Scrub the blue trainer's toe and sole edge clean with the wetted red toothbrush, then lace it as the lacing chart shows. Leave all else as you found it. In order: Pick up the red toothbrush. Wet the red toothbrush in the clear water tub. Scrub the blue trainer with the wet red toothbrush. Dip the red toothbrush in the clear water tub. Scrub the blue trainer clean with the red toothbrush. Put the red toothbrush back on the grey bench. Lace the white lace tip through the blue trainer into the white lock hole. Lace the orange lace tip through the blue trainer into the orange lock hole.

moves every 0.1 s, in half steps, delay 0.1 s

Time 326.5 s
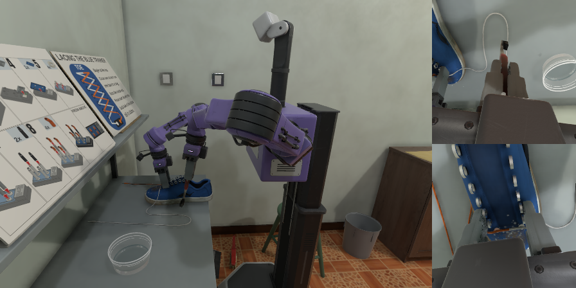C518 R447629478518598501509500400048e479561548 L477599435483599499478495403009e515527359

L541512567487610495500e450510541
L541514567488610494500e450512543
L545516569489610495500e447516550
L554524575489610495500e442520559
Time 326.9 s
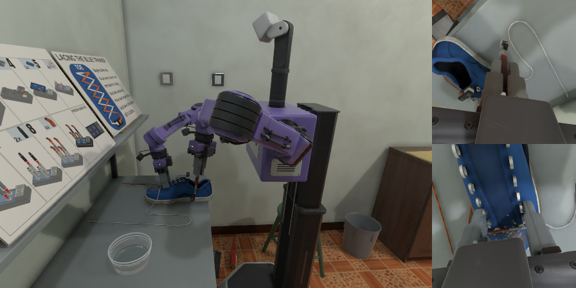C518 R447629478518598501509500400048e479561548 L485601447486599500423489437009e507529366

L563530581489610495500e437524570
L570538587491610494500e433530582
L571538585492604496500e438534589
L550528563495574496500
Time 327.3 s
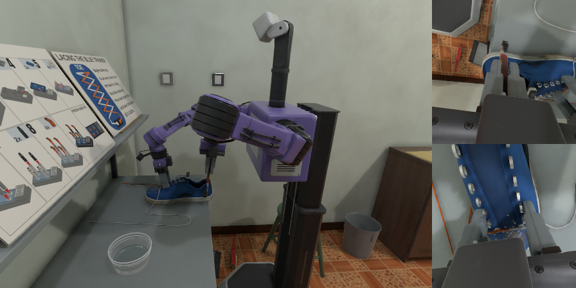C518 R447629478518598501509500400048e479561548 L495605460489599501401489498009e496532378

L526516533499540498500
hold
hold
hold
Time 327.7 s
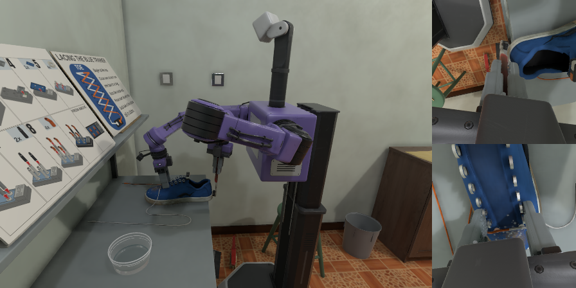C518 R447629478518598501509500400048e479561548 L502609468491600502405491530009e491536387

hold
L497500500
hold
L496500501
